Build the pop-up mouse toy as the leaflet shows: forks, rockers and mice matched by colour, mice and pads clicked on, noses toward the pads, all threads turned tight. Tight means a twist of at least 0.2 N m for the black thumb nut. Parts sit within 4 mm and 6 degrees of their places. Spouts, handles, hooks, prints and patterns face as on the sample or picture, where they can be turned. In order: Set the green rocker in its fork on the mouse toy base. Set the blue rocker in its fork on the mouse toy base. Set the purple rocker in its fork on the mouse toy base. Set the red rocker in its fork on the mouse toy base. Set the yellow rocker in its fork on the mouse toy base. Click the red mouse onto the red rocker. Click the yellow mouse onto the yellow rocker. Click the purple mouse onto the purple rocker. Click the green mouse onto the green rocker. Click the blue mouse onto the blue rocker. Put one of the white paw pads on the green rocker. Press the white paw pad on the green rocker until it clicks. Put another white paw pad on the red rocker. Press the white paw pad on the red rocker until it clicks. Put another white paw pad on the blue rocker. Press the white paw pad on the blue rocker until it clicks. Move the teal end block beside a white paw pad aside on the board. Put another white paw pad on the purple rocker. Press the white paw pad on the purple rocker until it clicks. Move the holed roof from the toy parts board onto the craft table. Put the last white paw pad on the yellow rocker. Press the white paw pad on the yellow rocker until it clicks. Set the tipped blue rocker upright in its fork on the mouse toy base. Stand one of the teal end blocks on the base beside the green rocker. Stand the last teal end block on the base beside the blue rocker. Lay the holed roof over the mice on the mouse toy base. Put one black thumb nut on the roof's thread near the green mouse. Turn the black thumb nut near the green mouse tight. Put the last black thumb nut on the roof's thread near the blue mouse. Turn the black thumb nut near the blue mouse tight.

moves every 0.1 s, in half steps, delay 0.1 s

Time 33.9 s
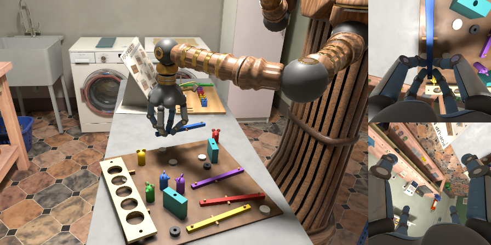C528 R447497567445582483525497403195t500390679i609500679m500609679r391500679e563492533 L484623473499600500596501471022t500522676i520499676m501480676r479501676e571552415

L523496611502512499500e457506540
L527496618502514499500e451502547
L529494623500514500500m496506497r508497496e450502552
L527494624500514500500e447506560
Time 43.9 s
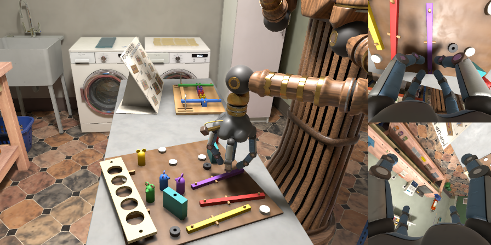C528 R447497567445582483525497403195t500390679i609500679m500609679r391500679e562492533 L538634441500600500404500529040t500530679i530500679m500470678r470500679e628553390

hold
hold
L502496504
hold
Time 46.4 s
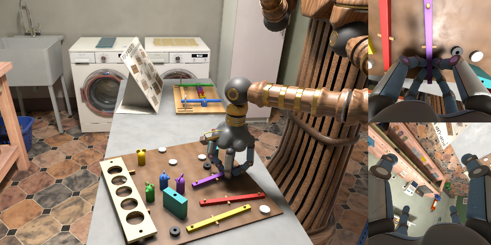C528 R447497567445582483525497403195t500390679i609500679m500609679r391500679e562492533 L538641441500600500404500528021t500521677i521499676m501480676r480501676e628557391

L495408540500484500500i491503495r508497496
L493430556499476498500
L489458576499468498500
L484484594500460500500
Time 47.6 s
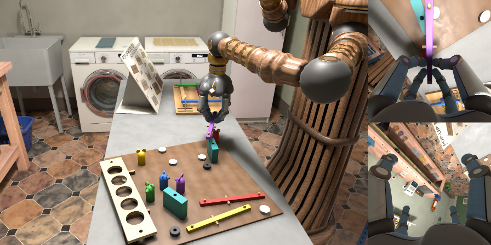C528 R447497567445582483525497403195t500390679i609500679m500609679r391500679e562492533 L528621500500600499418500443022t500521677i521499677m501480676r480501676e578550410

L480498631503444501500e406512591
L481498628501444502500e410504600
L481498628501444502500e418504603
L482498630501444502500
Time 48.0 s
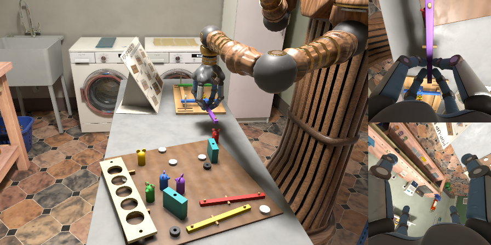C528 R447496567445582483525497403195t500390679i609500679m500609679r391500679e563492532 L523621529501600499450500414022t500521677i521500677m501480676r480501677e555552431

L481498628501444502500
L481500628501444502500e443510613
L481498628501444502500e450504619
L481498628501444502500e458504622
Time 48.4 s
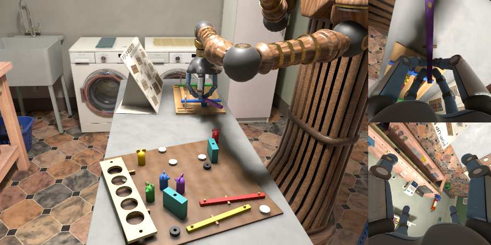C528 R447497567445582483525497403195t500390679i609500679m500609679r391500679e563492532 L519621557501600499491499400022t500521677i521500677m501480676r480501677e540554457

L481498628503444501500e467504617
L479498629504444503500e475506620
L479498625502446504500e483506619
L481498619502448504500t500493496i490505495r508496496e490500615
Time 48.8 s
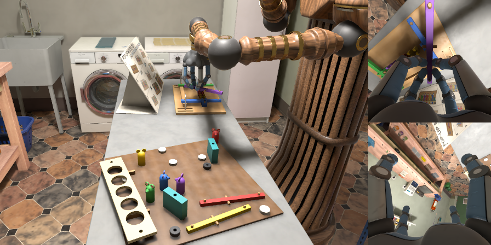C528 R447497567445582483525497403195t500390679i609500679m500609679r391500679e563492532 L514621586501600499534499406022t500521677i521500677m501480676r480501677e532554485

L483498610504452503500e497500605
L484498594503458501500e502500590
L488508574501466502500
L491526555502474504500
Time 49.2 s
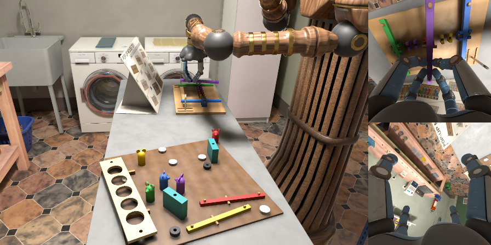C528 R447497567445582483525497403195t500390679i609500679m500609679r391500679e563492532 L510621611501600499565499424022t500521677i521500677m501480677r480500677e531554510

L493540537504482503500
L495546518503490501500
L498536505
Li490506495m496508496
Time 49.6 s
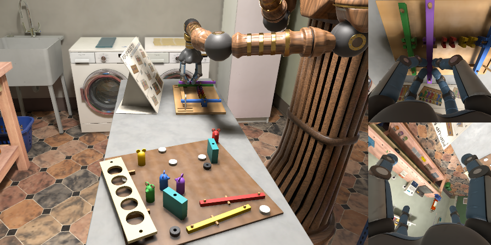C528 R447497567445582483525497403195t500390679i609500679m500609679r391500679e563492533 L509629621501600499576499435022t500521677i521500677m501480677r480500677e533558520

L501500497
L501498497501500502500
hold
L503502496
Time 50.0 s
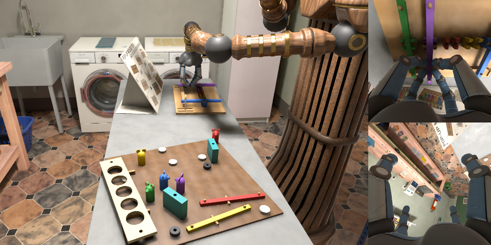C528 R447497567445582483525497403195t500390679i609500679m500609679r391500679e563492533 L508632621500600500576500435022t500521677i521500677m501480677r480501677e533560520

L503508496
L503516496500498500500
L503520496e501506497
L504520498
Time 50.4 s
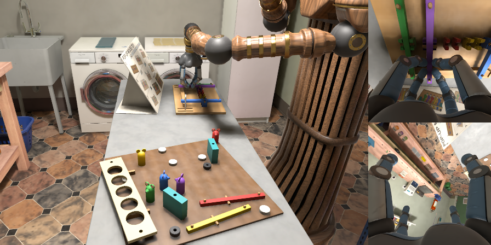C528 R447497567445582483525497403195t500390679i609500679m500609679r391500679e563492533 L508634621500600500576500435022t500521677i521500677m501480677r480501677e533561520

L502516499
L502512499
hold
hold
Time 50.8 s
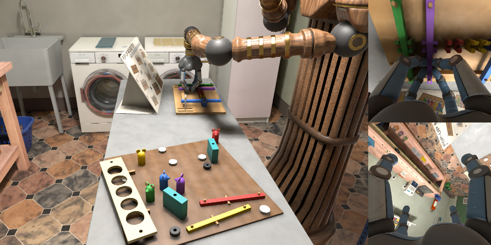C528 R447497567445582483525497403195t500390679i609500679m500609679r391500679e563492532 L508637621500600500577500436021t500521677i521500677m501480676r480501676e533562520

hold
L501490497i490506495m495507496r508495496
L501478497
L502470499
L502470499
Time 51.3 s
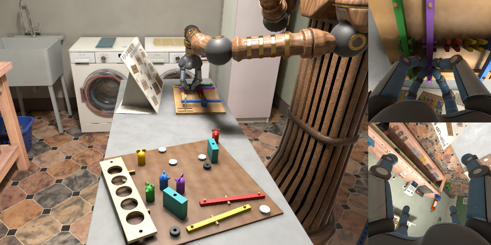C528 R447497567445582483525497403195t500390679i609500679m500609679r391500679e563492533 L508635620500600500577500436022t500521677i521500677m501480676r480501676e533561520

L504482498
hold
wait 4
L503498496
hold
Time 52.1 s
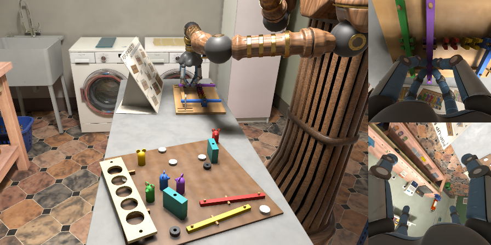C528 R447497567445582483525497403195t500390679i609500679m500609679r391500679e563492532 L508632620500600500577500436022t500521677i521500677m501480676r480500676e533560519

hold
hold
L504504500
L505510502
L503516501
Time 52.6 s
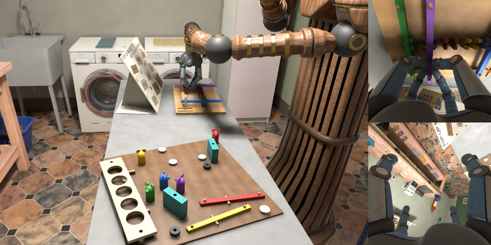C528 R447497567445582483525497403195t500390679i609500679m500609679r391500679e563492532 L508632620500600500577500436022t500521677i521500677m501480676r480500676e533560519

L502520499
L502520499m494508496r508496496e501506502
L502516499
hold
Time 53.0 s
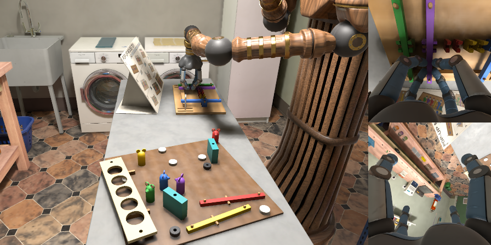C528 R447497567445582483525497403195t500390679i609500679m500609679r391500679e563492532 L509637621500600500577500436022t500521677i521500677m501479676r480500677e533562520

L504500498
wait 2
Lt500495498i492504496m496506497r506497497
Lt500498499i497502499m498502499r502499499
Lt500501500i501500500m500499500r499500500
Lt500501500m500499500r499500500
Lt500502500i502501500m500498500r498499500
Lt500503500i503501500m499497500r497499500
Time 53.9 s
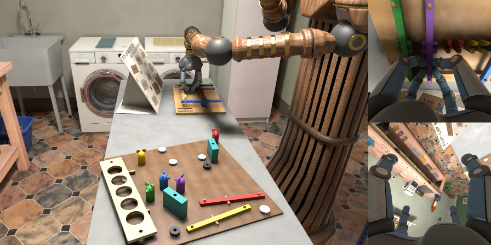C528 R447497567445582483525497403195t500390679i609500679m500609679r391500679e563492533 L509637621500600500577500436024t500522677i522499677m502478676r478501677e533562520

hold
L502498499
L502494499t500501500
L502474499t500502501i503500501m500498501r497500501
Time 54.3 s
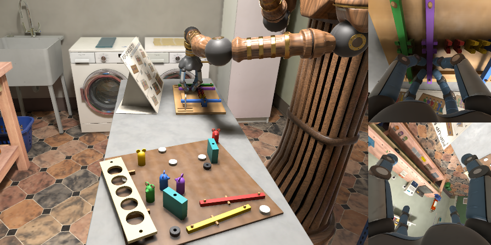C528 R447497567445582483525497403195t500390679i609500679m500609679r391500679e563492533 L509637621500600500577500436030t500525677i525500677m501475677r476500677e533562520

L503450496t500503502m500497502r496500502
L503424488500498500500i503500502m499496502
L504414476t500504500i504500501m499496501r496500501e492458477
L505432460t500503500e492466460
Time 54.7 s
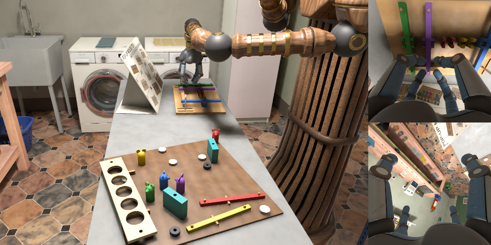C528 R447497567445582483525497403195t500390679i609500679m500609679r391500679e563492533 L509628620500600500577500436035t500528679i527500678m501473678r473500678e532558518

L506462442m500498500e492482446
L507486421e495498423
L508496404500498500500e498506406
L508500386e505512387
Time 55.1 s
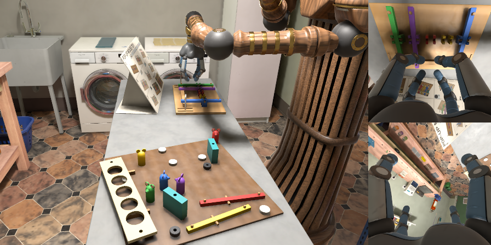C528 R447497567445582483525497403195t500390679i609500679m500609679r391500679e563492533 L509618607500600500577500436040t500530679i530500678m500470678r470500678e531553505

L511502373499498498500e512510375
L512502366e520510373
L512502366499498498500e528510376
L510502367e536510379
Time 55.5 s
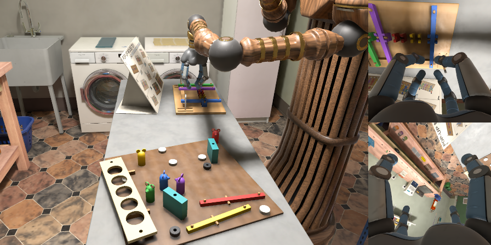C528 R447497567445582483525497403195t500390679i609500679m500609679r391500679e563492533 L511618577499600501578501438041t500530679i530500678m500470678r470500678e533554479

L510504367497498499500e544510382
L510504365e551504383
L510502365496498497500e559506386
L510502367e566508392
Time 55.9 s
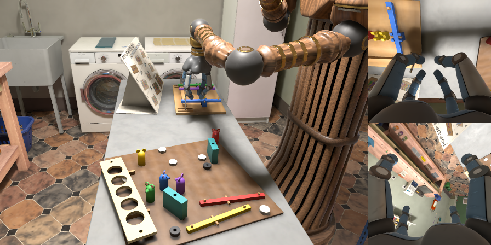C528 R447497567445582483525497403195t500390679i609500679m500609679r391500679e563492532 L513619547499600501579501439041t500530679i530500678m500470678r470500678e543556451

L509502368499498498500e574504394
L510504367499496498500e579502401
L510500367e582500411
L509500370497498499500e585502418
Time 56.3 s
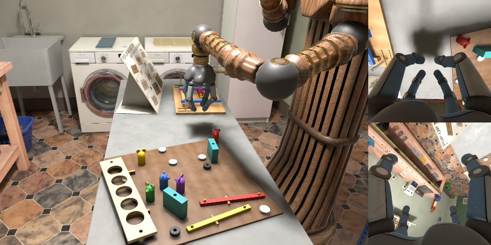C528 R447497567445582483525497403195t500390679i609500679m500609679r391500679e563492532 L515619517500600501580501440041t500530679i530500678m500470678r470500678e560557427

L510500371e587498426
L509502370497498499500e591498431
L509502370e591500440
L509500370498498501500e592496446
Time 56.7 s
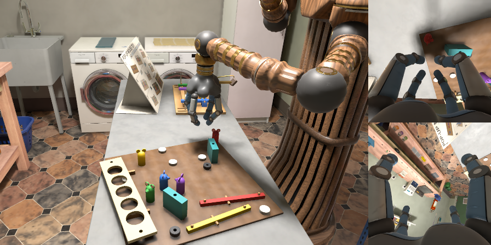C528 R447497567445582483525497403195t500390679i609500679m500609679r391500679e563492533 L517620487500600501581501441041t500530679i530500678m500470678r470500678e580557409

L509500370498496501500e589494454
L509500370
L508500372
L508500372497498499500e569498477
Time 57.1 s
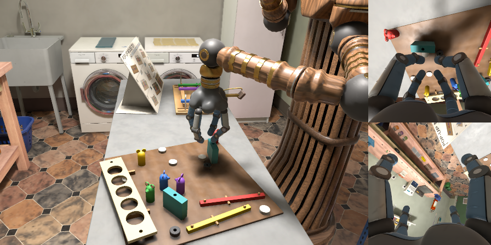C528 R447496567445582483525497403195t500390679i609500679m500609679r391500679e562492533 L519620457499600501582501443041t500530679i530500678m500470678r470500678e601556398

L508500372e561490480
L510500376498498501500e559494484
L509500383498496501500e550498488
L507498397e534498493
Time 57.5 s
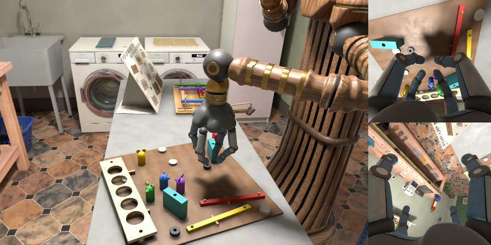C528 R447497567445582483525497403195t500390679i609500679m500609679r391500679e562492533 L520621432500600501582501443041t500530679i530500678m500470678r470500678e617555393

L507504415e524500495
L504526434e513508499
L504548452
L502554472
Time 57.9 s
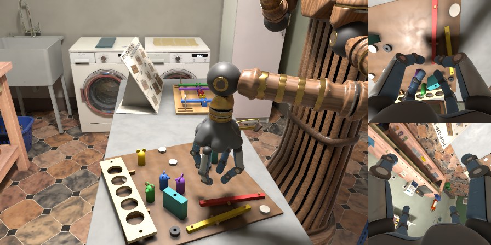C528 R447497567445582483525497403195t500390679i609500679m500609679r391500679e562492533 L522625410500600501583500444041t500530679i530500678m500470678r470500678e624556391

L503548488498498501500
L504528498
hold
hold
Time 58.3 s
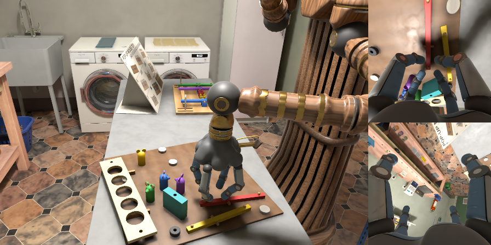C528 R447497567445582483525497403195t500390679i609500679m500609679r391500679e562492533 L522634407500600500584500445041t500530679i530500678m500470678r470500678e626561392

hold
hold
L500498504
L501496506
L501496506
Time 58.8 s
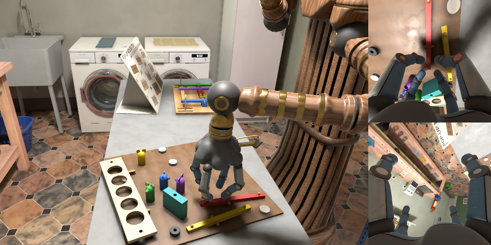C528 R447497567445582483525497403195t500390679i609500679m500609679r391500679e562492533 L522634407500600500584500445041t500530679i530500678m500470678r470500678e625561392

hold
hold
hold
L501506502
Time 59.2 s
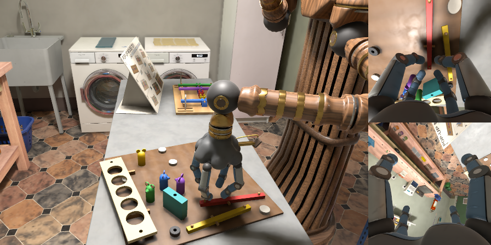C528 R447497567445582483525497403195t500390679i609500679m500609679r391500679e562492533 L522634408500600500584500445041t500530679i530500678m500470678r470500678e625561392

L501518502
L499534503
L501544502t500497500i498500500m500502500r502500500e489520505
L501536502t500495500i496500500m500504500r504500500
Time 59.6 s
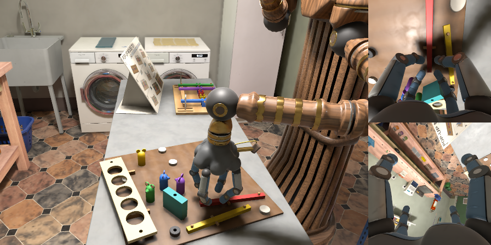C528 R447497567445582483525497403195t500390679i609500679m500609679r391500679e562492533 L521640408500600500584500445041t500530679i530500678m500470678r470500678e625564392

L501522502
Lt500496500i496500500m500504500r504500500
L504500503t500498499i497500499m500503499r503500499
Lt500494497i492500496m500508496r508500496
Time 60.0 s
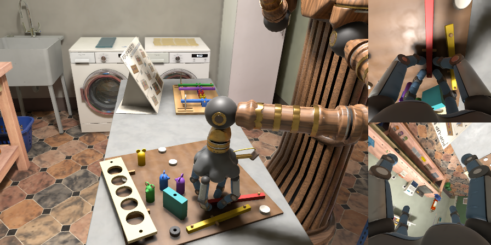C528 R447496567445582483525497403195t500390679i609500679m500609679r391500679e562492533 L521644408500600500584500445031t500525679i526500679m500474678r474500679e625566393

Lt500491496i487500494m500513494r513500494
Lt500491496i487500494m500513494r513500494
Lt500493497i490501495m500510495r510499495
Lm499509496r508498496
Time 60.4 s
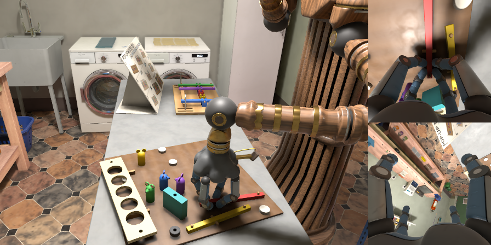C528 R447497567445582483525497403195t500390679i609500679m500609679r391500679e562492533 L521644408500600500584500445022t500521677i521499676m501479676r480501676e625566393

Li491502496
hold
L501484502i491503496
L502462504500502500500
L502434510500504500500
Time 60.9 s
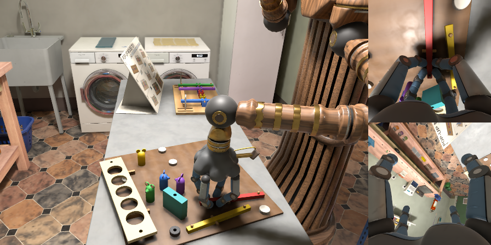C528 R447497567445582483525497403195t500390679i609500679m500609679r391500679e562492533 L521642408500600500583500445022t500521677i521499677m501480676r480501676e625566393

L502408523500510500500e489452494
L504406542500518500500e487448495
L507428561500526500500m497508496
L506458579501536497500
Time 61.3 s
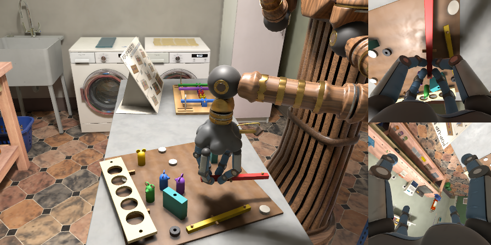C528 R447496567445582483525497403195t500390679i609500679m500609679r391500679e562492533 L522624414499600500577501437022t500521677i521499677m501480676r480501676e625557391

L506480597501546497500
L507494614500552500500e460496508
L509498628500558500500e453494509
L513496635502562499500e442498514
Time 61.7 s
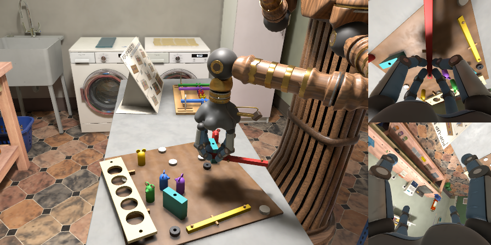C528 R447497567445582483525497403195t500390679i609500679m500609679r391500679e562492533 L523621437499600499550500413022t500521677i521499677m501480676r480501676e619554392

L512494638502564499500i491504495r508497496
L509494637502564499500
L509496637500562500500e417500530
L509496637500562500500e410498538
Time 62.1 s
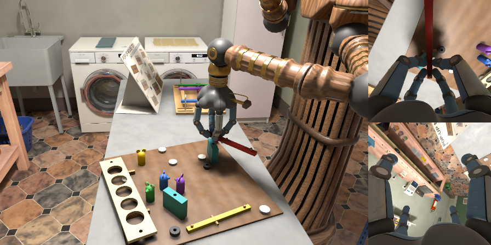C528 R447497567445582483525497403195t500390679i609500679m500609679r391500679e562492533 L525620467500600500503500400022t500521677i521499676m501480676r480501676e605554396

L511496636502562499500e405498547
L511498636502562499500
L511496636502564499500
L511496636502564499500
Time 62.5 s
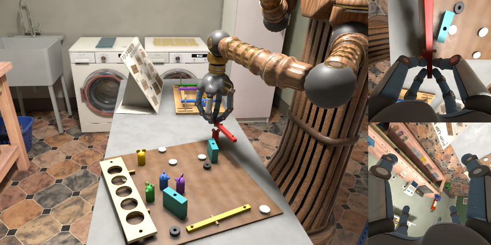C528 R447497567445582483525497403195t500390679i609500679m500609679r391500679e562492533 L527620493500600500461499408022t500521677i521499676m501480676r480501676e583552406

L511496636500562500500e401496580
L510496639500562500500e401492591
L510496639502562499500t500493496i491505495m496508496r507496496e409500598
L511496636502562499500e416500604
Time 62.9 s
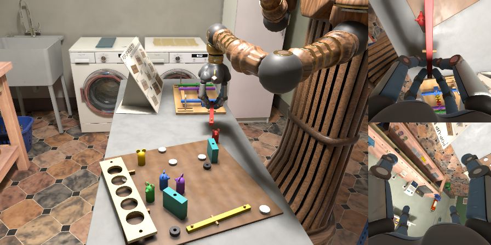C528 R447497567445582483525497403195t500390679i609500679m500609679r391500679e563492533 L530619527500600499418500442022t500521677i521499676m501480676r480501676e560551425

L510496634501562502500e423498609
L511496636501562502500e430502619
L511494636502562499500e440500621
L511496636502562499500e449498626
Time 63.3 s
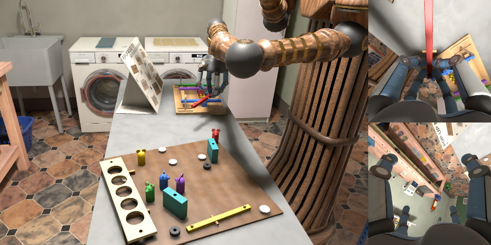C528 R447496567445582483525497403195t500390679i609500679m500609679r391500679e563492533 L532618557500600499401500488022t500521677i521499676m500480676r479501676e542550451

L509496637503562501500e459498623
L508496631503560501500e468498621
L509496622503556501500e478500614
L509498608503550501500e487502603
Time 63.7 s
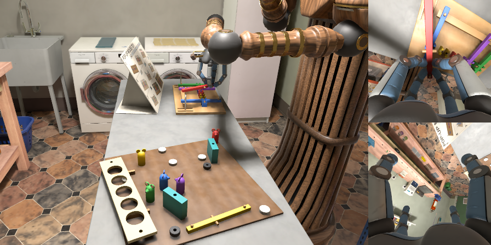C528 R447497567445582483525497403195t500390679i609500679m500609679r391500679e563492532 L534618587501600499406501534022t500521677i521499676m500480676r479501676e532549481

L505500590504542503500e493502585
L504516569504532503500i491506495r508496497e498508561
L503542549503524501500
L501558530501514502500
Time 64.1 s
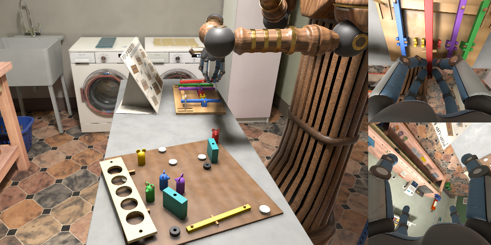C528 R447497567445582483525497403195t500390679i609500679m500609679r391500679e563492532 L535621606501600499421501561022t500521677i521500676m500480676r479501676e530549501

L500558513501506502500
L499540503
L501516497503500501500
hold
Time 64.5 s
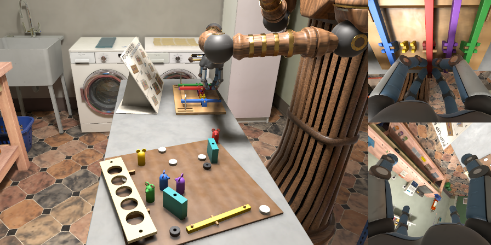C528 R447497567445582483525497403195t500390679i609500679m500609679r391500679e563492533 L535631609500600499424501565022t500521677i521500676m500480676r479501677e531556506

hold
hold
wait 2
L501500497
Li492507496m495508496r508495496
